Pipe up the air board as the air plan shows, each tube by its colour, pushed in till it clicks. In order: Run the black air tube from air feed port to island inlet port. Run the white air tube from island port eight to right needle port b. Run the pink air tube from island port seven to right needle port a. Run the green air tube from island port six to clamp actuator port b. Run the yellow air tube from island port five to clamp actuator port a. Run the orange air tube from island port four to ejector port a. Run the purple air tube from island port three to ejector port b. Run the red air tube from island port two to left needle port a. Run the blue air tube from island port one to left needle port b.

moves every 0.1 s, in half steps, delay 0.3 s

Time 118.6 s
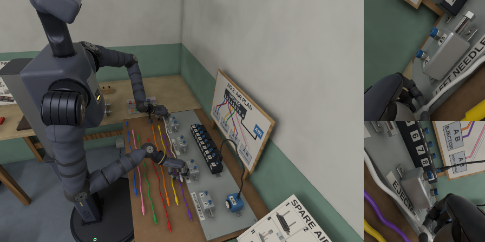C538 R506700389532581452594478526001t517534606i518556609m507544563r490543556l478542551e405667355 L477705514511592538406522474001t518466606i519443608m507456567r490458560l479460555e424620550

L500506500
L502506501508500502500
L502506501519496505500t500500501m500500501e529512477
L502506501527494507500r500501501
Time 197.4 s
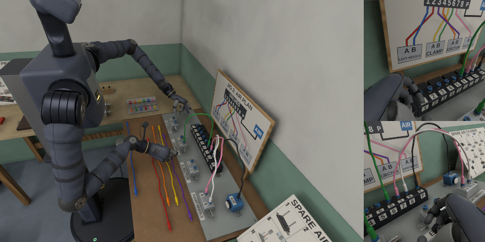C538 R494685418556567549576482438010t518529607i518565608m506544574r490540566l479539559e405663342 L507674483508577436400508497010t518471606i518435608m506457574r491460566l479461560e426598556

R488508420471484517500e519444422 L468510475531502500500
R488506420469486516500e522438427 L468512475531502500500e532494480
R487506420469486516500 L468516475531500502500e528512481
R487508420469486516500 L468518475531500502500e529522479
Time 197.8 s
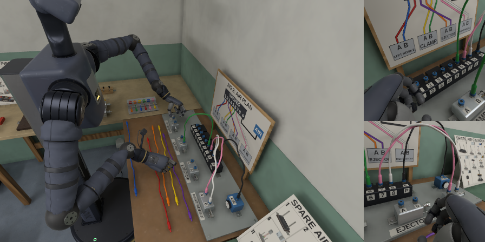C538 R490687402544581538583478449010t518529607i518565608m506544574r490540566l479539559e408653324 L500675479509587452400509498010t518471606i518435608m506457574r491460566l479461560e432591554

R488508422469484516500 L469520475531500500500e535526472
R488508420469484514500 L473522476529500500500e536530468
R488508420471486515500 L476526475529500500500e540534459
R488506420471486517500 L476528475531500500500e550528447
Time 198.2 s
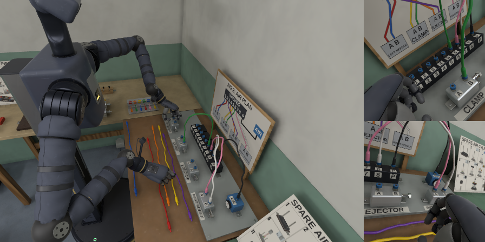C538 R487689384530593523591479464010t518529607i518565608m506544574r490540566l479539559e413639309 L493679474508596473400508500010t518471606i518435608m506457574r491460566l479461560e438593549

R488506420469486516500 L475528477531500500500
R488508420469486514500 L477528477529500500500
R487510420474486514500 L478528475525500499500
R487508420478488513500 L479528478521500499500
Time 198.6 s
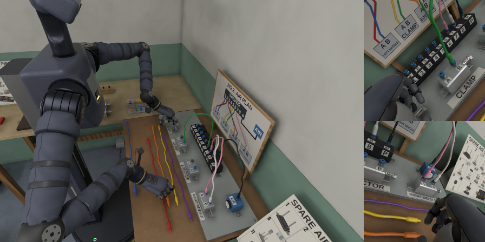C538 R484691364516599501597484481010t518529607i518565608m506544574r490540566l479539559e419621298 L487685469508600498400508503010t518471606i518435608m506457574r491460566l479461560e447599541

R488506428485494508500 L480528480515500500500
R490506444493498504500 L484524483
R494504467 L492512492502500501500e509506484
Le505498491
